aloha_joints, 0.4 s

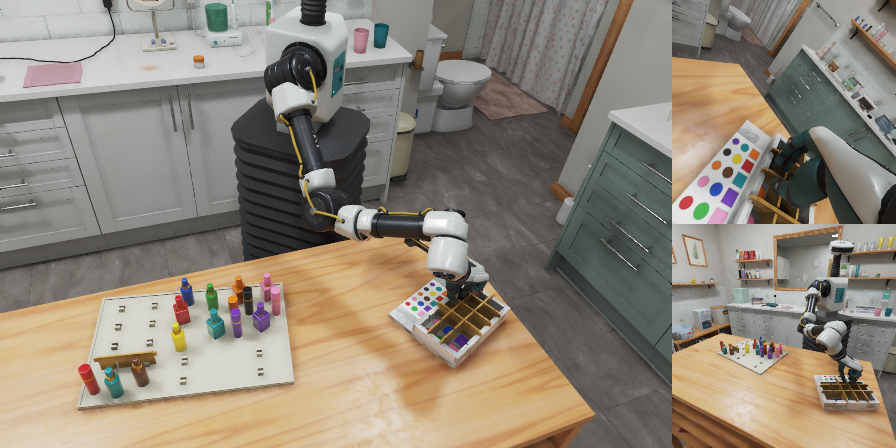R joints 35 34 76 67 -95 -65, 530 -373 70, 6 2 -100, 43 90 5, 14, tips 15 32 124, 24 62 125, 7 61 125, -10 41 58, -22 40 53. Torso joints 386. Base. Camera 496 -1217 923, -24 73 -64, 93 35 6
[0.615, 0.591, 1.323, 1.165, -1.659, -1.129, 0.15, 0.015, 0.032, 0.124, 0.024, 0.062, 0.125, 0.007, 0.061, 0.125, -0.010, 0.041, 0.058, -0.022, 0.040, 0.053, 0.386, 0.000, 0.000, 0.000]

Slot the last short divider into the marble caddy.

[0.564, 0.739, 1.478, 1.250, -1.533, -0.857, 0.15, 0.015, 0.032, 0.124, 0.024, 0.062, 0.125, 0.007, 0.062, 0.125, -0.010, 0.041, 0.062, -0.021, 0.040, 0.059, 0.386, 0.000, 0.000, 0.000]
